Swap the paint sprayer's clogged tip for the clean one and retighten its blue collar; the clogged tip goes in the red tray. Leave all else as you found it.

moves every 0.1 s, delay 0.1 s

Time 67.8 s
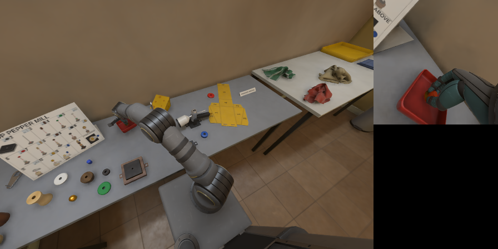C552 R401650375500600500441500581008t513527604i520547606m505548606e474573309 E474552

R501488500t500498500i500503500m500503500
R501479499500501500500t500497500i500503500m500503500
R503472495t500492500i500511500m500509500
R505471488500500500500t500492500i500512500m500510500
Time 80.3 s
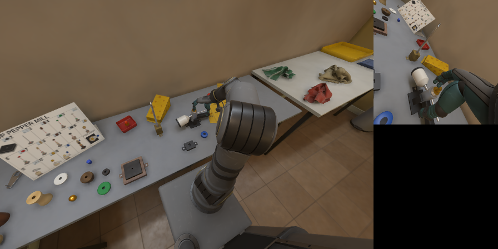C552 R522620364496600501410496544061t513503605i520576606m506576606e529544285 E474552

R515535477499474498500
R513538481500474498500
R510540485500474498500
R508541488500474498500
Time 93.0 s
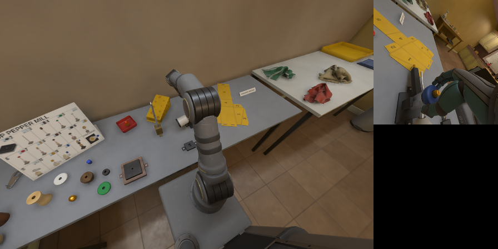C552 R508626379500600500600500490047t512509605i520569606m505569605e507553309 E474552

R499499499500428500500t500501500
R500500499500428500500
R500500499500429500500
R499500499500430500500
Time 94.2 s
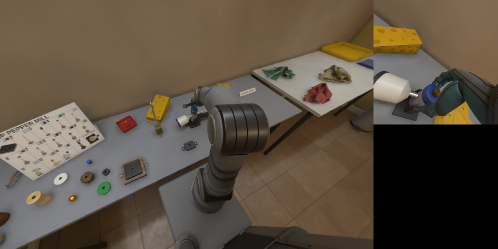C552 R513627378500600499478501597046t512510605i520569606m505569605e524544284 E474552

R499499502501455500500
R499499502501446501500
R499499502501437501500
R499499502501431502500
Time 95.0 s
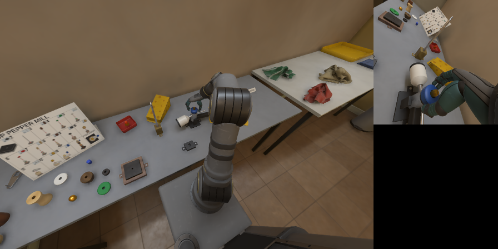C552 R512626379501600500400501503046t512510605i520569606m505569605e528552309 E474552

R501500499499428501500
R501500499499429500500
R501500500499429500500
R500500500500429500500
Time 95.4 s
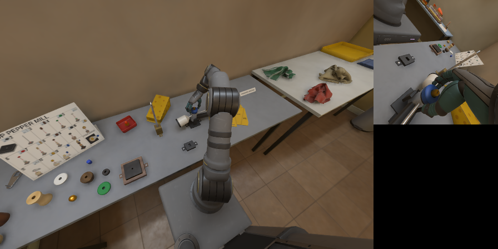C552 R507626378500600500426501432046t512510605i520569606m505569605e521563322 E474552

R500499500499433500500
R500499500499443500500
R500499501499457500500
R500499501500474500500
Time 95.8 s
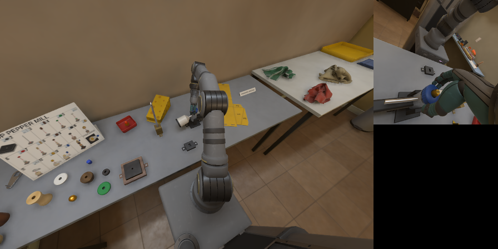C552 R508626378500600500483500401046t512510605i520569606m505569605e517570328 E474552

hold
hold
hold
hold
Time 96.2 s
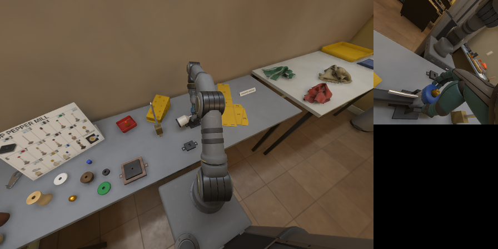C552 R507626379500600500494500400046t512510605i520569606m505569605e516570328 E474552

hold
R500500500500501500500t500505500i500495500m500495500
hold
R500500500500502500500i500495500m500495500
R500500500500504500500t500504500i500494500m500495500
R500500500500512500500t500504500i500499500m500499500
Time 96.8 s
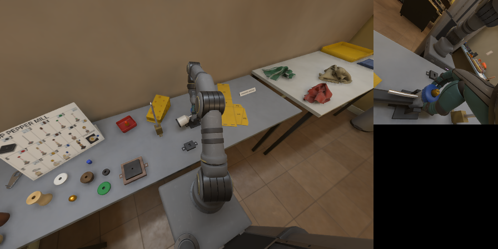C552 R507626378500600500493500400038t513514605i520565606m505564606e516570328 E474552

R500500500500523500500t500504499i499497499m500498499
R500500500500540500500t501511498i499493498m500494498
R500500500500555500500t502518496i499490498m500491497
R500499500500566500500t502519496i499490498m499491497
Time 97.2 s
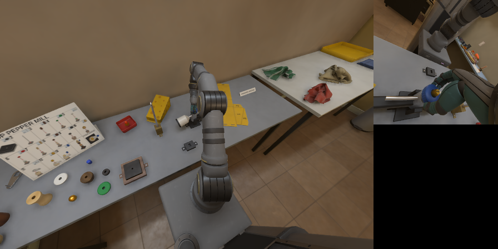C552 R507626378500600500466500406035t512515604i520563605m506563605e519568326 E474552

R500499500500571501500t503520495i499489498m499490497
R500499500500573501500m499491498
R500499500500573501500
R500499500500573501500i498490498
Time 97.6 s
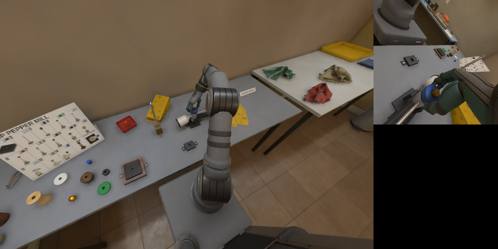C552 R507626378500600501411501455034t512515604i521562605m505562605e523558316 E474552

R500499500500573501500
R500499500500573501500
R500499500500573500500
R500499500500573500500
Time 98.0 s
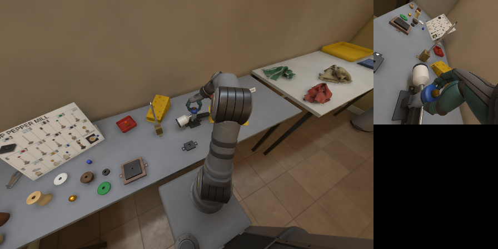C552 R512627379500600500405500531034t512515604i520562605m505562605e527548300 E474552

R500499500500571500500
R500500499500562500500
R500499500501552500500
R500499500501544500500
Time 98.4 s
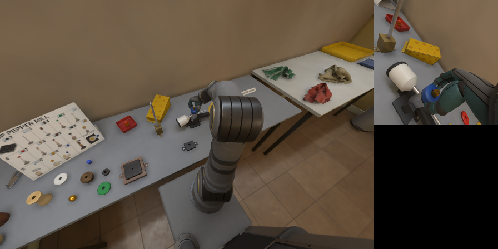C552 R513627378501600499451501587034t512516604i520563605m505562605e525544287 E474552

R499499500501539500500
R499499500501537500500
R499499500501537500500
R499499501501537499500
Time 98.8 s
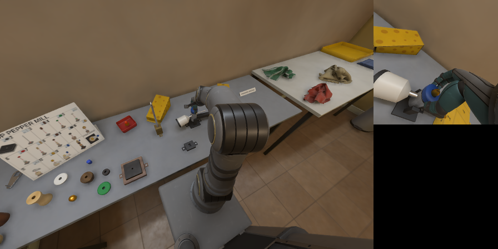C552 R508626378499600499495501600034t512517604i520563605m505563605e517543283 E474552

R499500501500541499500
R499499501500551498500
R500499502501561498500
R500499502501568498500t504517496i499487498m500489497
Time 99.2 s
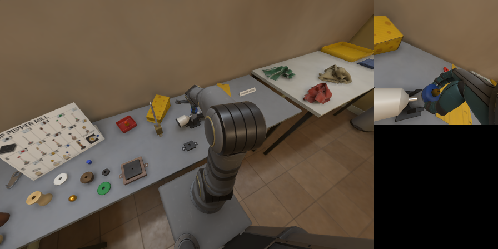C552 R512627378498600498540502592034t512517604i520564605m505564605e522544287 E474552

R500499502501572498500
R500499502500573498500
R499499501500573498500
R499499501499573498500
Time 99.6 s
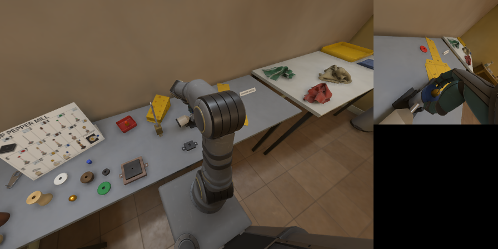C552 R513627379498600500592502538034t512516604i520562605m505562605e516549301 E474552

R499499501499573498500
R499499501499573499500
R499499501499573499500
R500499501499573499500
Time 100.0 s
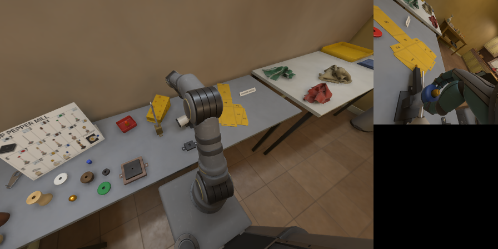C552 R513627378499600501592501461034t512516604i520562605m505562605e511559316 E474552

R500499501498569499500
R500499501498560500500
R500499501499546500500
R500499501499528500500
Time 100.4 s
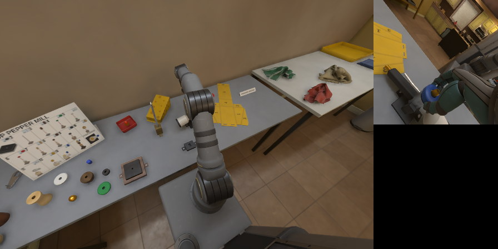C552 R507626378500600501542501409034t512516604i520562606m505562605e507568325 E474552

hold
hold
hold
hold
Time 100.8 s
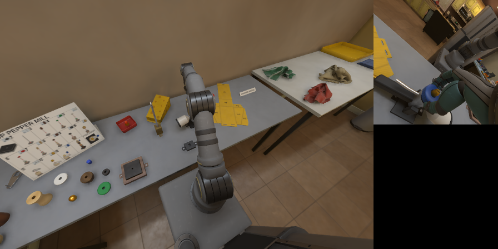C552 R507626378500600500525500403034t513516604i520562606m505562605e508569326 E474552

Rt502517497i498491498m500493498
R500499501500499500500t501507499i499496499m500497499
R500499501500496500500t500499500i501500500m500501500
R500499500500492500500i501501500
R500499500500481500500t500498500i500501500m500501500
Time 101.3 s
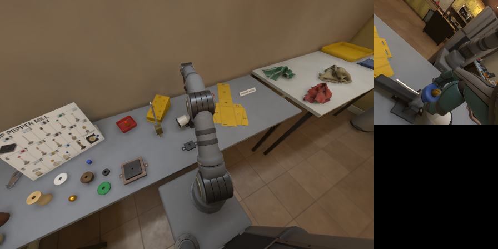C552 R507626378500600500528500404038t513514604i521565606m505564605e507569326 E474552

R501500500500468500500t500498500i500502500m500502500
R501500500500453500500t500496500i500504500m500504500
R501500500500441499500t500496500i500504500m500505500e495474475
R500499500500434499500m500503500
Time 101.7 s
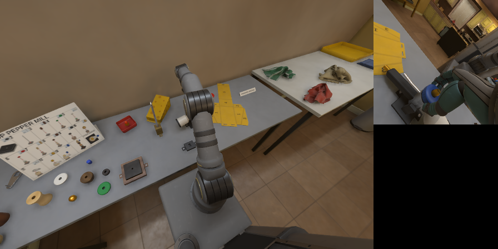C552 R508627378499600500565501424045t513511604i521568606m505568605e505564321 E474552

R499499500500430499500i499501500
R499499500500429499500
R499499500500428499500
R500499500500428500500
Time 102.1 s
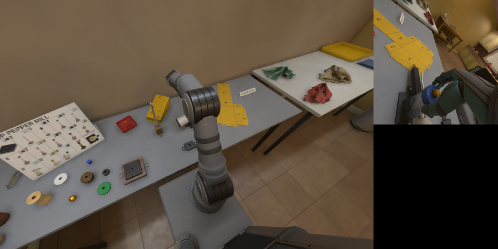C552 R508627379500600501600500490047t513510604i520569606m505569605e506553309 E474552

R500499500499428500500
R500500500500428499500m501500500
R499500499500429499500
R499500499500430500500
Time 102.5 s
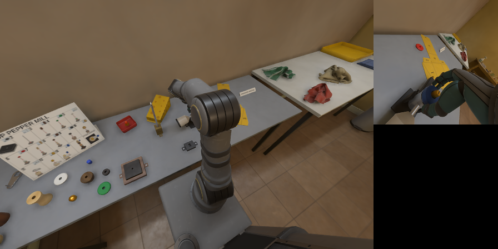C552 R513627379500600500577500564047t513509604i520569606m506569605e519546293 E474552

R499500499500433500500
R500499500500441500500
R500499500501450500500
R501498502502457500500
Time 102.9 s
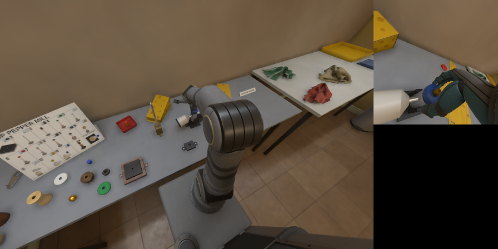C552 R512627378500600498520502598047t513509604i520569606m506569605e523544284 E474552

R501499502502461500500
R502498502502462500500
R501499502501461500500
R500499502501460500500
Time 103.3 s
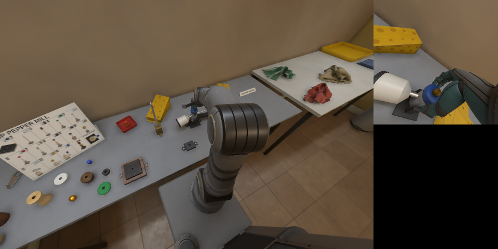C552 R513627378500600499479501598047t513509604i520569606m506569605e524544284 E474552

R499498502501456500500
R499499502501447501500
R499498502501438501500
R499499502501432502500
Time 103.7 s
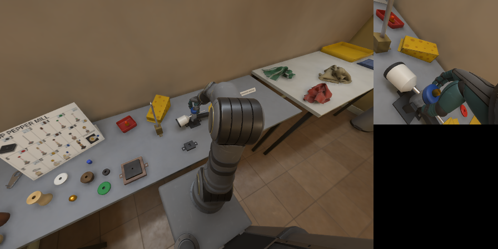C552 R513627378501600499432502573047t513509604i520569606m506569605e525545292 E474552

R500499502501429502500
R500500501501428501500
R501500500500428501500
R500500499500428501500
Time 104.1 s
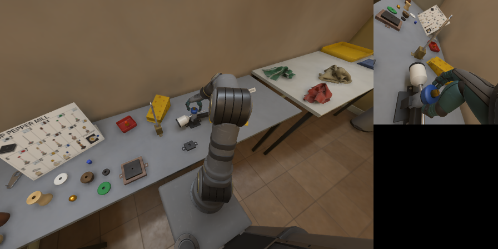C552 R512627379501600501400501505047t513509604i520569606m506569605e528552308 E474552

R501500499499428500500
R501500500499428500500
R501500500499429500500
R500499500499429500500
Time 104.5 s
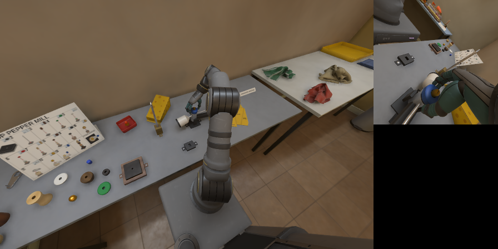C552 R507627378500600501425501434047t513509604i520569606m506569605e521563322 E474552

R500499500499433500500
R500499500499442500500
R500499500499455500500
R500499500500472500500
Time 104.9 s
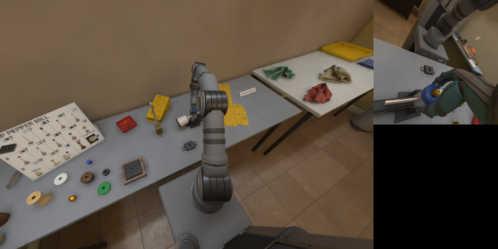C552 R508626378500600500482500402047t513509604i520569606m506569605e517570328 E474552

R500500500500486500500
hold
hold
hold
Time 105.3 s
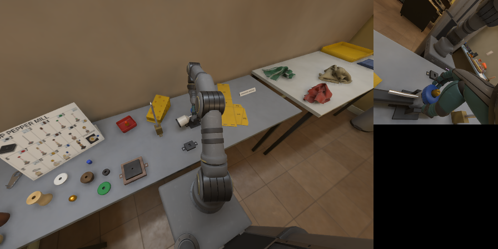C552 R508627378500600500494500400047t513509604i520569606m506569605e516570328 E474552

hold
R500499500500501500500t500505500i500496500m500495500
Ri500495500
R500499500500502500500t500505500i500495500m500495500
R500499500500504500500t500504500i500495500m500495500
R500500500500512500500t500501500i500494500m500499500
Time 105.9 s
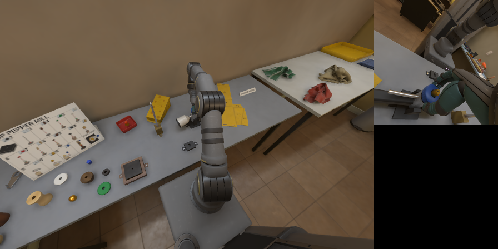C552 R507626378500600500493500400038t513514604i520565606m506564605e516570328 E474552

R500500500500523500500t500502500i500498500m500499500
R500500501500540500500t501506499i500498499m499497499
R500500501500555500500
R500500501500566500500t501507499i499496499m500496499
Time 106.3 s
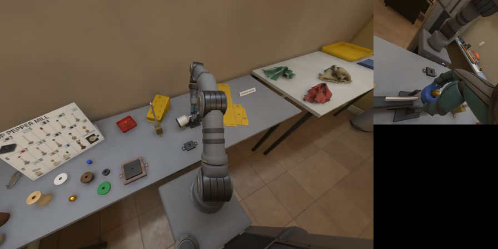C552 R507626378500600500466500406037t512514604i520564605m505563605e519568326 E474552

R500499500500571501500m500496499
R500499500500573501500
R500499500500573501500
R500499500500573501500
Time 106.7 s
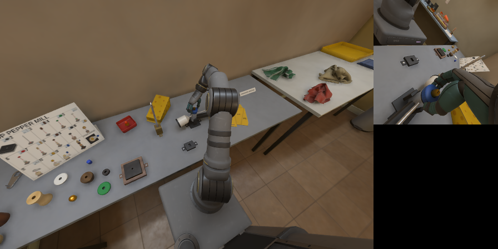C552 R512627379500600501411501454036t512514604i520563605m505563605e529558316 E474552

R500499500500573501500
R501500500500573500500
R501500500500573500500
R501500500500573500500
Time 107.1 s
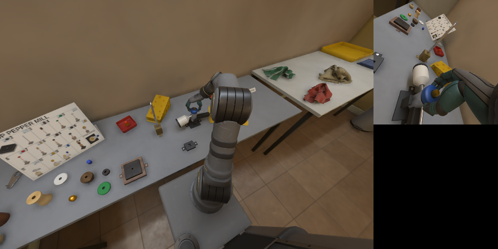C552 R512627379501600500405501531036t512514604i520563605m505562605e527548300 E474552

R501500500500571501500
R501500500500562501500t503507500
R501500500501552500500
R500500500501543500500
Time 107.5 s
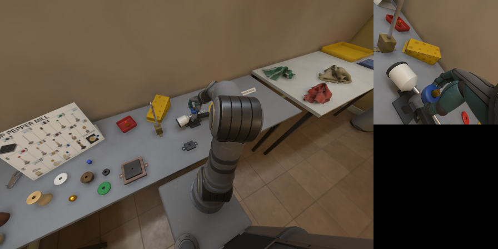C552 R513627379500600499451501587036t512515604i520563605m505563605e525544287 E474552

R499500500501539500500
R498500500501537500500
R498500501501536500500
R499500501501536499500
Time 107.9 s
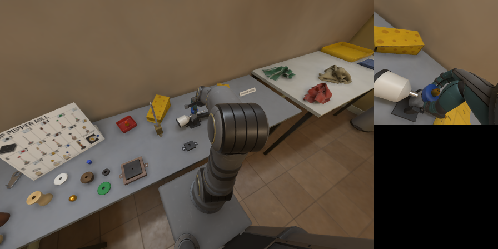C552 R513627378499600499493501600036t513516605i520564605m505564605e524544283 E474552

R499500501500538499500
R500500501500548498500
R500499502500559498500
R500499502501568498500
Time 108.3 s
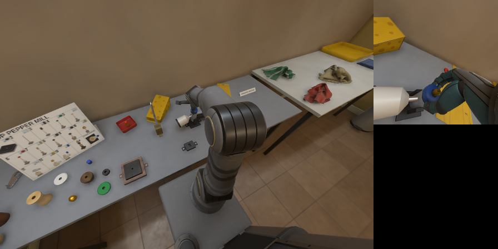C552 R512627378498600498536502593036t512516605i520565605m505565605e522544286 E474552

R500499502501572497500
R500500502501573497500
R500500501500573497500
R500500501500573498500
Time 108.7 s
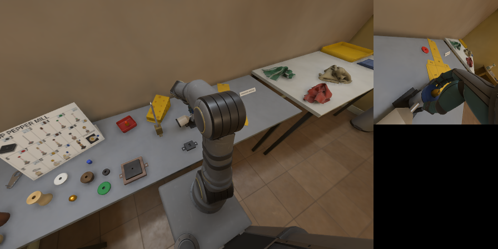C552 R513627379498600500591502542036t512515605i520564605m505563605e516549300 E474552

R500500501499573498500
R500500501499573499500
R500500501499573499500
R500500501499573499500
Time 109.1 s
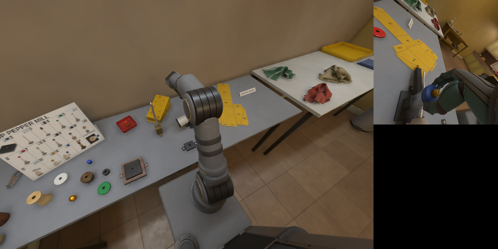C552 R513627379499600501594501465036t512515605i520563605m505563605e511559315 E474552

R499500501498571499500
R500500501498562500500
R500500501498549500500
R500500501499532500500
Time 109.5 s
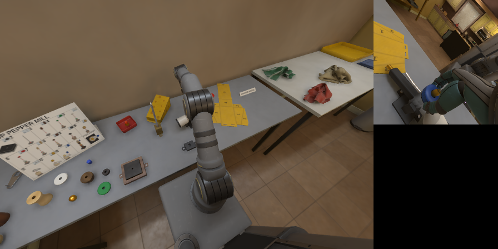C552 R513627379500600501546501411036t513515605i520564605m505563605e512568325 E474552

hold
hold
hold
hold
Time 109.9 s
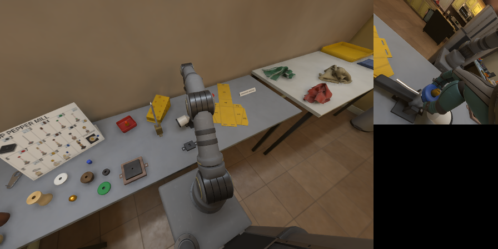C552 R512627379500600501526501404036t513515605i520564605m505563605e513569326 E474552

hold
R501500500499499500500t501504499i499497499m500497499
R501500500499498500500t500501500i500499500m500499500
R501500500499496500500t500499500i500501500m500501500
R500499501500492500500t500499500i500502500m500502500
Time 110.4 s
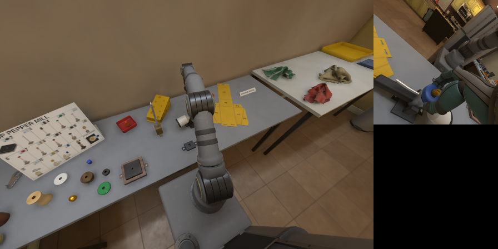C552 R507627378500600500526500403037t513514605i520564605m505564605e507569326 E474552

R500500500500481500500t500498500i500502500m500502500
R500500500500469500500t500497500i500503500m500503500
R500500500500453500500t500496500i500504500m500504500e494481482
R500499500500441500500i500502500m500503500
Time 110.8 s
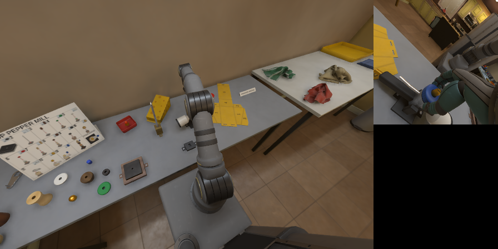C552 R507627378500600500546500411042t513512605i520567605m505567605e505566324 E474552

R500499500500433499500
R500499500500430499500
R500499500500429499500
R500499500500429500500
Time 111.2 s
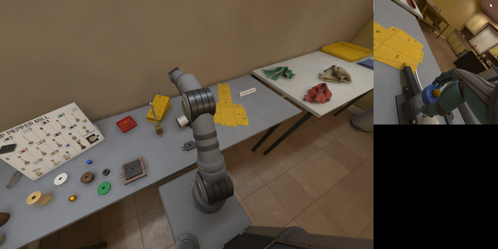C552 R508627378500600500593500462047t513510605i520569605m505569605e505556312 E474552

R499499500500428500500
R499499500500428500500
R499499499500428499500
R499500499500429499500
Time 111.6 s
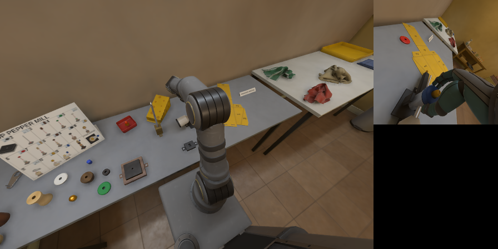C552 R508627379499600500592501538047t513510605i520569605m505569605e511547297 E474552

R500500499500430500500
R499500499500433500500
R500499500501441500500
R500499501501450500500
